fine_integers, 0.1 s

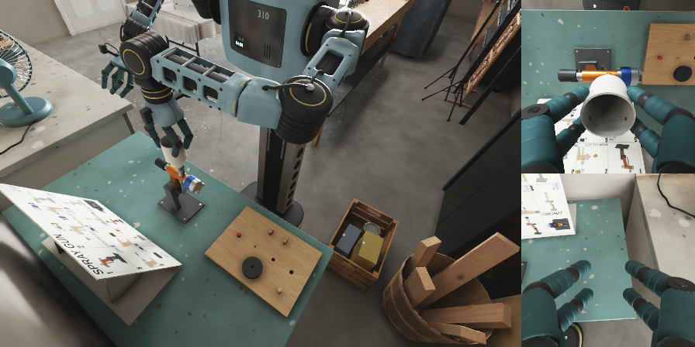R 380 -440 1070, 71 3 -71, 3 -100 -1, 36, tips 19 -26 131, 19 26 131, -19 26 131, -19 -26 131. L 451 15 1131, 1 -1 -100, -8 100 -1, 39, tips 19 27 130, 19 -28 131, -19 -28 131, -19 28 131. Base. Camera 677 471 1559, -53 -40 -75, -64 77 4
38015,-44045,106968,-28792,-404,-11927,3614,1884,-2610,13090,1857,2624,13066,-1857,2567,13080,-1857,-2576,13104,45099,1460,113102,-1279,31284,-98,3868,1893,2721,13041,1857,-2767,13071,-1857,-2771,13132,-1857,2765,13091,0,0,0

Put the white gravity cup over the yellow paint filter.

38004,-44045,106971,-28798,-413,-11944,3638,1889,-2633,13086,1857,2627,13038,-1857,2562,13058,-1857,-2577,13109,45143,1499,112897,-1279,31285,-96,2390,1866,1943,12856,1857,-1511,12748,-1857,-1419,12790,-1857,1392,12754,-2,-7,-1
